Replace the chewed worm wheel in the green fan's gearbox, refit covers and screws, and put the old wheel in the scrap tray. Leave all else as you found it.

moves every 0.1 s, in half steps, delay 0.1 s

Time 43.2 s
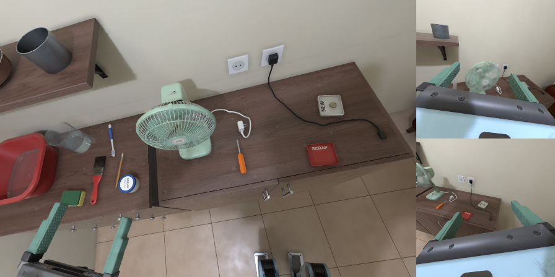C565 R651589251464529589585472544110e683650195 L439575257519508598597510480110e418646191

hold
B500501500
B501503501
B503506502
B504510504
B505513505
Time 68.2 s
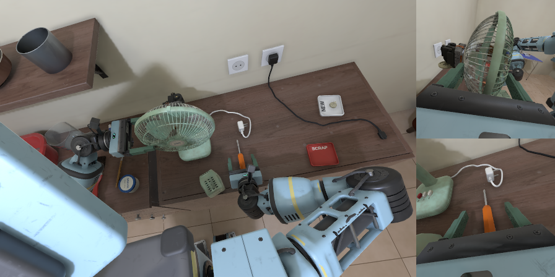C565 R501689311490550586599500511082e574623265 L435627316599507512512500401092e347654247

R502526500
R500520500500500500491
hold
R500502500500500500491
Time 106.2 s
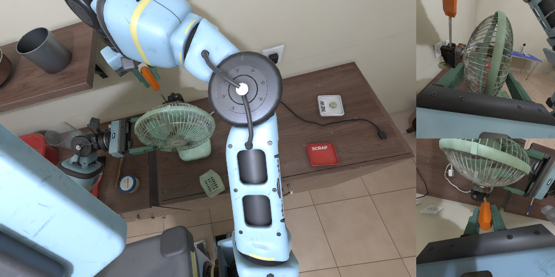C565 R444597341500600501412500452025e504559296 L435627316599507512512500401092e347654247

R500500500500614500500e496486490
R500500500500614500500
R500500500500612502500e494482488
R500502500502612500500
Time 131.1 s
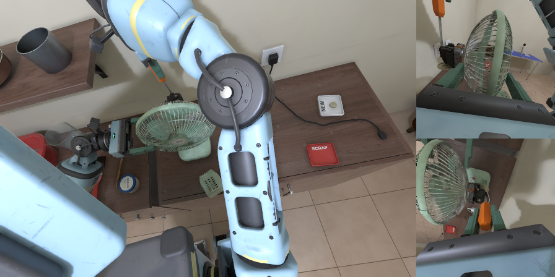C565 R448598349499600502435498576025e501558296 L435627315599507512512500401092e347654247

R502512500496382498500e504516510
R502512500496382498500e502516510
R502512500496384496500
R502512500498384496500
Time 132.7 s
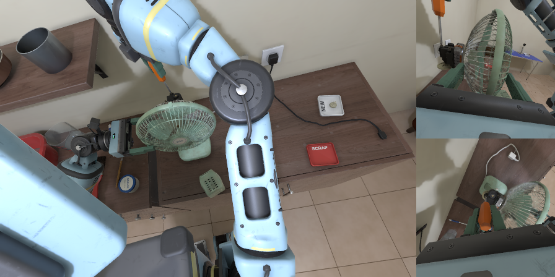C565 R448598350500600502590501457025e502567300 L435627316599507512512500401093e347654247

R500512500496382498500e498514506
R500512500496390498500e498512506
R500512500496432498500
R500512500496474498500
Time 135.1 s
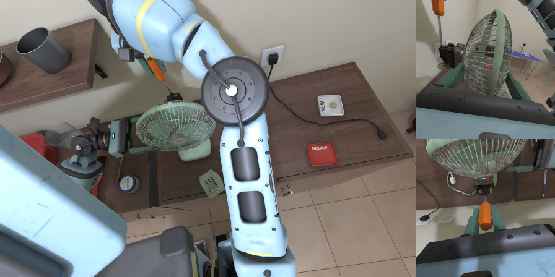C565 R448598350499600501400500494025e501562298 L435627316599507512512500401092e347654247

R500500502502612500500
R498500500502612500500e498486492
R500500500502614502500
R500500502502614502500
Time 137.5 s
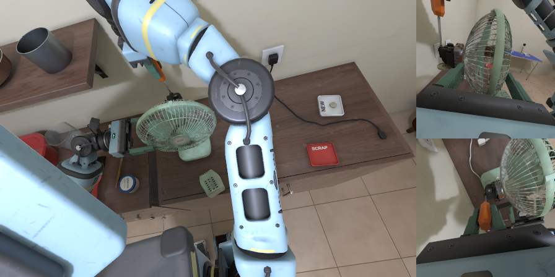C565 R447598350499600502515503401025e502566300 L435627316599507512512500401092e347654247

R500512500496384498500e498512506
R500512500496384498500
R500512500496382498500
R500512500496382498500
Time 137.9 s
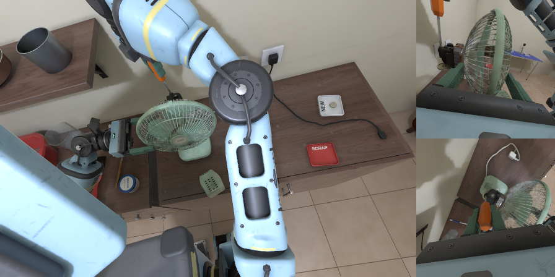C565 R447598350499600502590502457025e502568301 L435627315599507512512500401092e347654247

R500512500496384498500e500510504
R500512500496392498500e500506502
R500512498496430498500
hold
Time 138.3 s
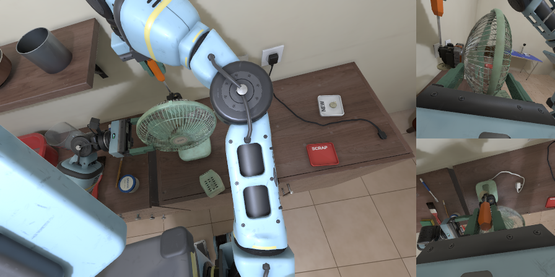C565 R447598350499600502597500523025e502569301 L435627316599507512512500401092e347654247

hold
hold
R500506502496520500500
R498500506496548500500
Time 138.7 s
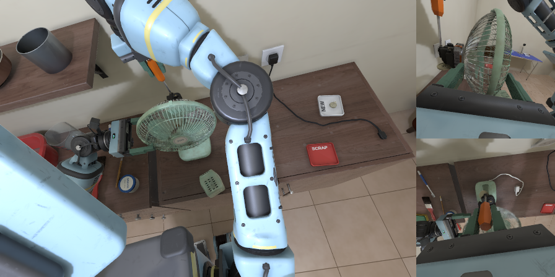C565 R447598350499600502597500525025e502569301 L435627316599507512512500401092e347654247

R498500504498578500500
R500500502502600500500e498492498
R500500502502610502500
R502500502502614502500e504490496
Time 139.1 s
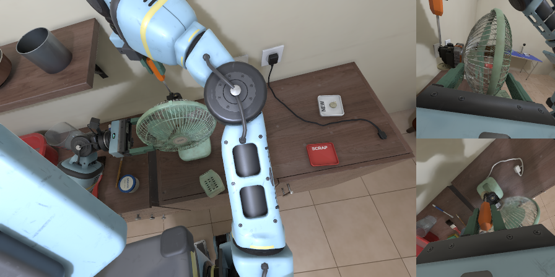C565 R447598351500600501593500463025e500568301 L435627316599507512512500401092e347654247

R502500502502614502500
R500500502502614502500
R500500502502614502500e500492498
R500502502502612500500
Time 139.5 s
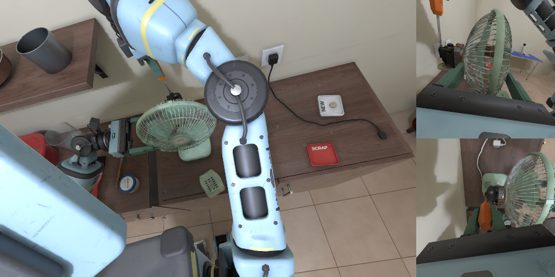C565 R447597351500600501532501405025e500567300 L435627316599507512512500401092e347654247

R500502500502612500500e500488496
R500500498500614502500
R500500500500614502500
R502502500500614502500e498490498
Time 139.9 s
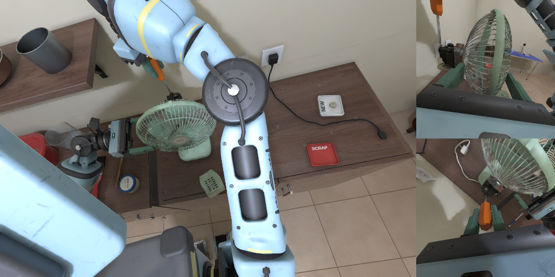C565 R447597351500600501449501414025e501565299 L435627316599507512512500401092e347654247

R500500500500614500500
R500500500500612500500
R500500500500612502500e498490496
R500500500500614502500
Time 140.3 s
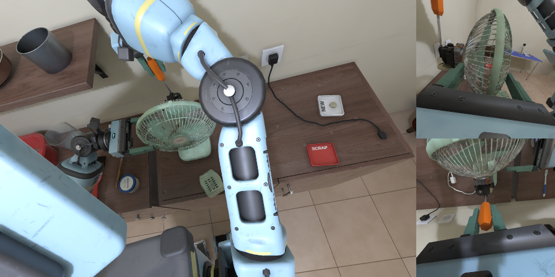C565 R447597351500600501402500482025e500564298 L435627316599507512512500401092e347654247

R500500500502614500500
R498500500502614500500e496488494
R498500500500614502500
R500500502502612502500e496486494
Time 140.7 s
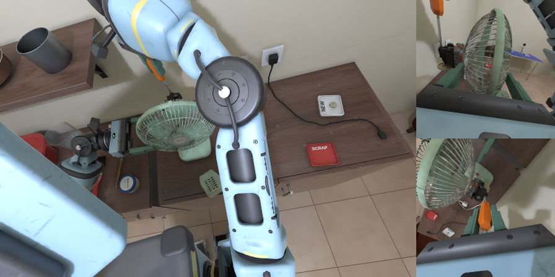C565 R447597350500600501423499564025e500561297 L435627316599507512512500401092e347654247

R500502502500612500500
R500502500500602500500
R500508498500544500500
R500512496500476500500e512498498
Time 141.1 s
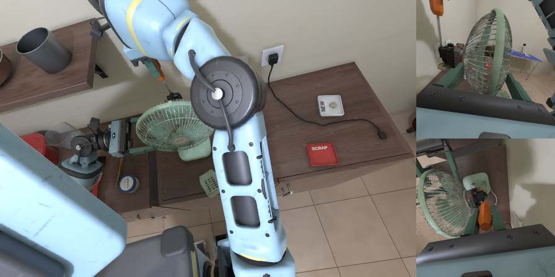C565 R447598350500600500488500599025e499559296 L435627316599507512512500401092e347654247

R500512496500424500500e510504504
R500512498498396500500e510512508
R502512500496386498500e504518512
R502512500496384498500e504516510
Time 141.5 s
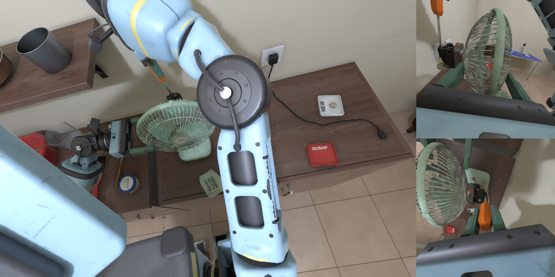C565 R447598350499600502435498576025e501559296 L435627315599507512512500401092e347655247

R502512500496384498500e502516510
R502512500496382496500e500520510
R502512500496382496500e500520510
R502512500496384498500e502516508
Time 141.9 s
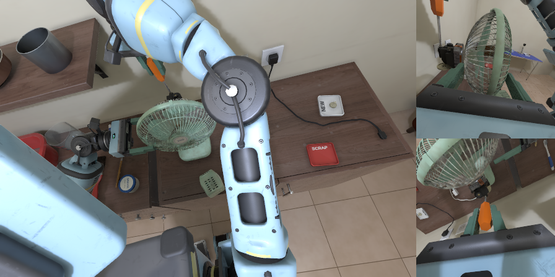C565 R447598350499600502400499500025e501562298 L435627316599507512512500401092e347654247

R502512500496384498500e500514508
R502512500498382498500e502512508
R500512500498382496500
R500512500498384496500
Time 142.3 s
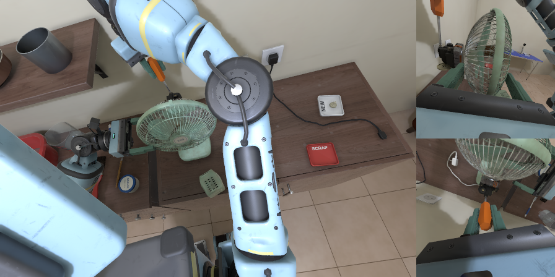C565 R447598350499600502435501424025e502564299 L435627316599507512512500401092e347654247

R500512500496384496500
R502512500496382498500e498512508
R500512500496382498500e500506502
R500512500496384498500
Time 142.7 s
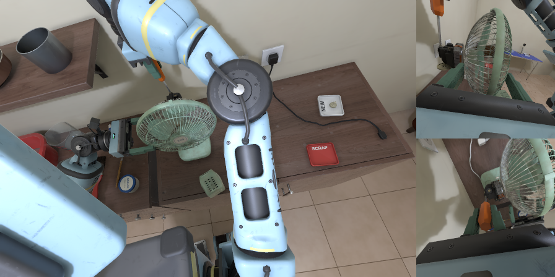C565 R447598350499600502515502401025e502566300 L435627316599507512512500401092e347654247

R500512500496384496500
R500512500496382498500
R500512500496382498500e500512504
R500512498496384498500e500510504 L500500502
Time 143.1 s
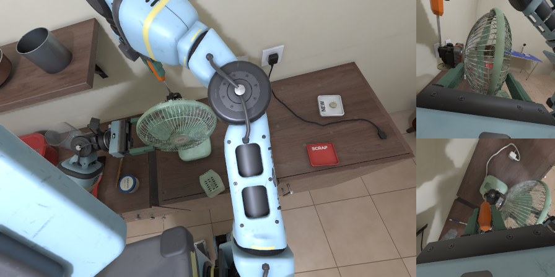C565 R447598350499600502585502448025e501568301 L435627316599507512512500401092e347654247

R500512498498384498500e500508506
R500512498496390498500e500510504
R500512500496430498500
R500512500496474498500
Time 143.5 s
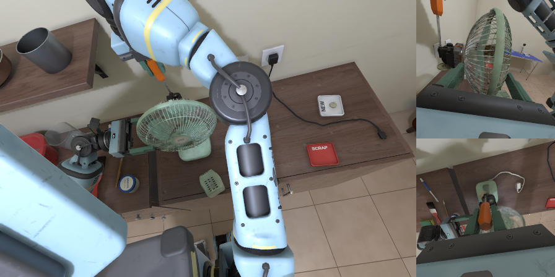C565 R447598350499600502596500526025e501569301 L435627316599507512512500401092e347655247

hold
hold
R500506502496520500500
R498500504496548500500
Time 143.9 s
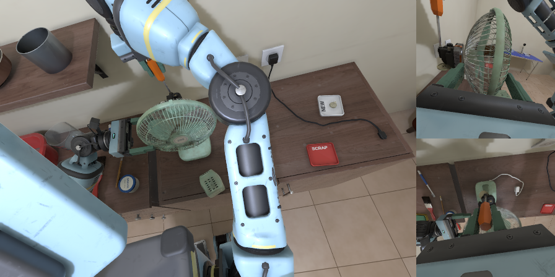C565 R447598350499600502597500526025e501569301 L435627316599507512512500401092e347655247

R498500504498578500500
R500500502500600500500e500494496
R500500502502610502500
R500500502502614502500
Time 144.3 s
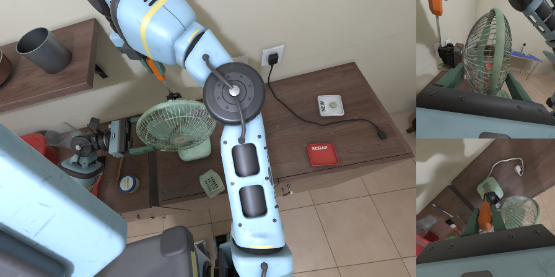C565 R447597351500600500593500463025e499569301 L435627316599507512512501401092e347654247

R502502500500614500500e500494498
R502500500500614500500
R500500500500614500500e500490494
R502500500500614502500
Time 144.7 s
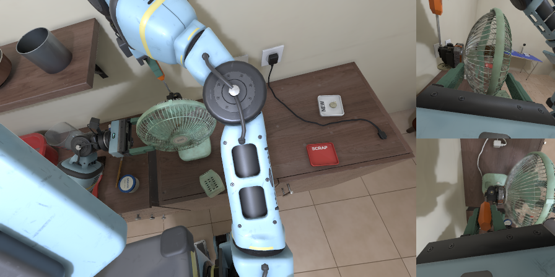C565 R447597351500600501532501405025e500568300 L435627316599507512512500401092e347654247

R500500500500614502500
R500502500500614500500e500492494
R500502500500614500500
R500500500500614500500
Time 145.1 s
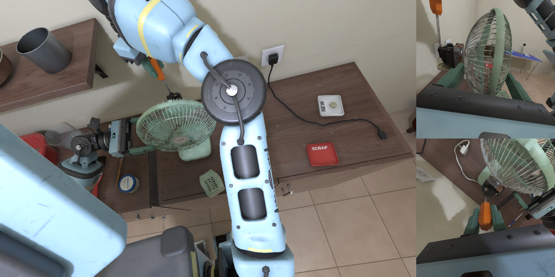C565 R447597351500600501449500414025e500566300 L435627316599507512512500401092e347654247

R500500500500614500500e498490494
R500500500502614500500
R500500498502612500500
R500500500500612502500e500490494
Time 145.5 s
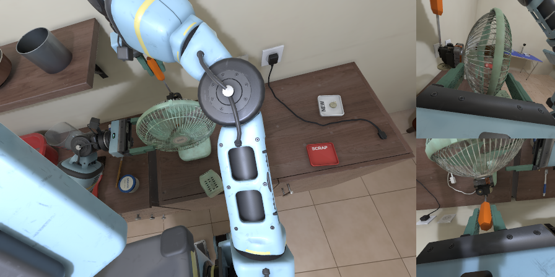C565 R447597351500600501401500483025e499564299 L435627316599507512512500401092e347654247

R500500500500614502500
R498500500502614500500
R498500500502614500500e496488494
R498500500502614502500
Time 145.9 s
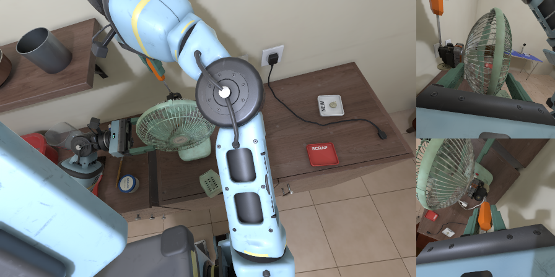C565 R447597351500600501431500572025e499561297 L435627316599507512512500401092e347654247

R500500502502614502500
R502502502500602500500e494490494
R500508498500542500500
R500514496500474500500
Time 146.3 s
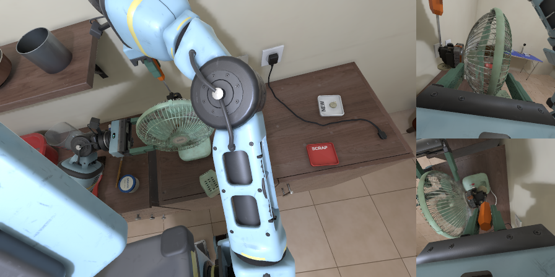C565 R447597351500600501488499599025e498560296 L435627316599507512512500401092e347654247

R500514496498424500500
R502512498496398498500e506514508
R502512498496386496500e502514508
R502512498496384496500e502516508
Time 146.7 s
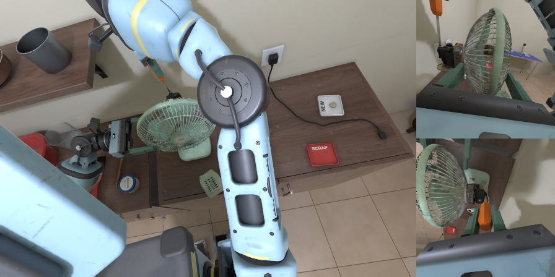C565 R447598350499600502436498577025e501560297 L435627316599507512512500401092e347654247

R502512500496384498500e502516508
R502512500496384498500e504516508
R502512500496382496500e498516510
R502512500496382496500e500516508
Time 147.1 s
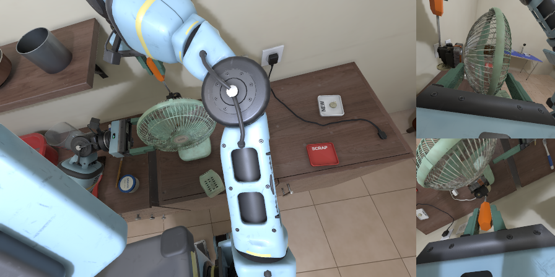C565 R447598350499600502400499501025e501562298 L435627316599507512512500401092e347655247

R502512500496384496500e500518508
R502512500496384498500e500516508
R502512500496384498500e502514506
R502512500496382496500e498514506
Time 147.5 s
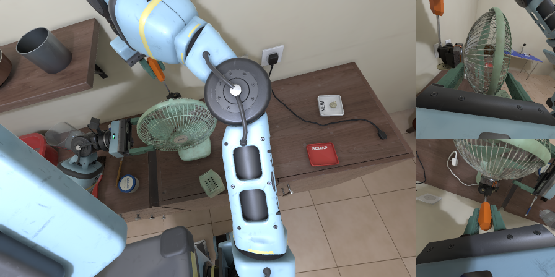C565 R447598350499600502443501418025e502565299 L435627316599507512512500401092e347654247

R500512500498382496500e498512506
R500512500496384496500e496516506
R502512500496384496500e498516506
R500512500496384498500e500512504
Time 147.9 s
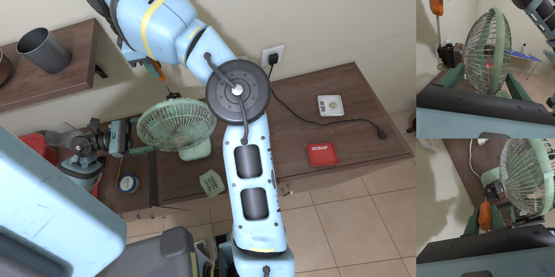C565 R447598350499600502515502401025e501566300 L435627316599507512512500401092e347654247

R500512500496384498500
R500512500496382498500
R500512500496382496500
R500512498496384498500e500510504
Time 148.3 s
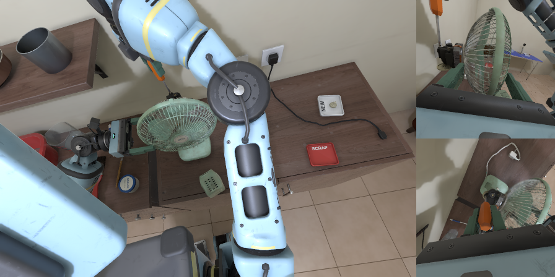C565 R447598351499600502585502447025e501568301 L435627316599507512512500401092e347654247

R500512498496384498500e502508502
R500512498496390498500e498508504
R500512498496430498500
hold
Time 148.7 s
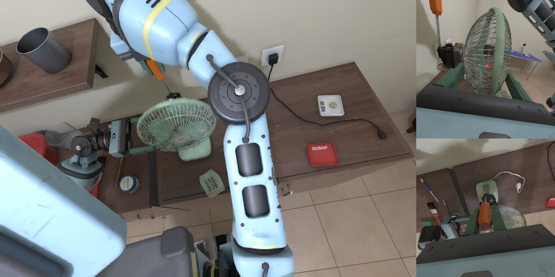C565 R447598351499600502597500523025e501569301 L435627316599507512512500401092e347654247

hold
hold
R500506502496520500500
R498500506496548500500
